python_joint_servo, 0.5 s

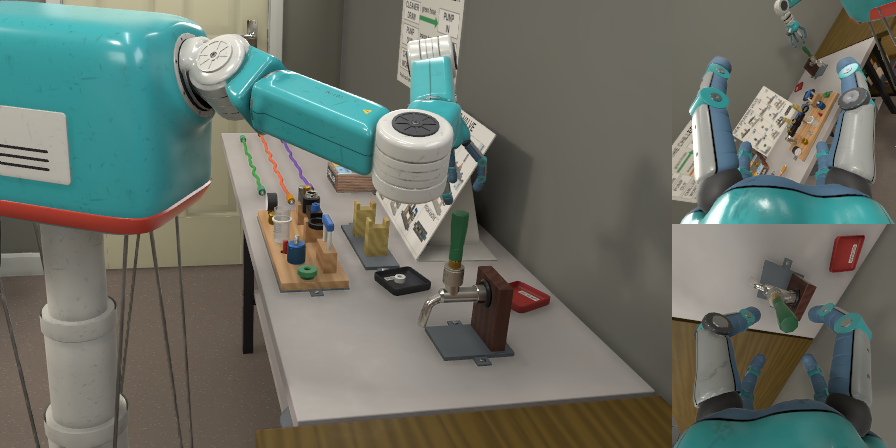R joints -46 69 56 129 -105 101 -85, 198 -589 1185, 13 -22 -97, 3 -97 22, 70, tips 0 -41 124, 42 0 123, 0 42 123, -42 0 123. L joints 35 33 0 92 -57 90 -147, 439 186 1301, -18 -98 -7, -98 18 -4, 126, tips 0 73 123, 73 0 123, 0 -73 123, -73 0 123. Torso joints 641. Base. Camera -999 -710 1561, 90 24 -36, 27 -96 5
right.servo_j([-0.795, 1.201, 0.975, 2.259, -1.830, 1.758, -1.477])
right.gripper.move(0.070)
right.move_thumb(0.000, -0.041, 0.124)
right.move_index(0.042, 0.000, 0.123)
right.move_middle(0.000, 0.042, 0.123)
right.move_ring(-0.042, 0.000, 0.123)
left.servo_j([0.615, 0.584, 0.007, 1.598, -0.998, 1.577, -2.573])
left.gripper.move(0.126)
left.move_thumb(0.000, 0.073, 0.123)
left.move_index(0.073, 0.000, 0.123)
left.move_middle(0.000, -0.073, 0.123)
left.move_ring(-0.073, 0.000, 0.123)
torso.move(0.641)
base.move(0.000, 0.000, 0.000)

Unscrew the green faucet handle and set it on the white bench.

right.servo_j([-0.720, 1.241, 0.852, 2.040, -1.735, 1.746, -1.318])
right.gripper.move(0.045)
right.move_thumb(0.000, -0.031, 0.123)
right.move_index(0.030, 0.000, 0.122)
right.move_middle(0.000, 0.030, 0.122)
right.move_ring(-0.030, 0.000, 0.122)
